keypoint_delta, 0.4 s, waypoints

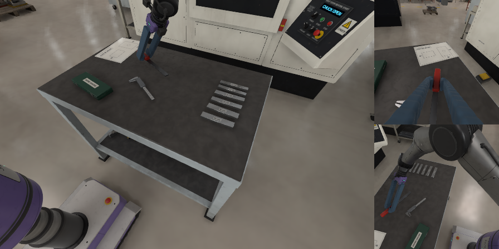R -238 474 883, -41 76 51, 78 0 63, 27. Camera 557, 0 79 62, 100 0 0

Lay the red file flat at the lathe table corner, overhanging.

R515477483512499511500501495
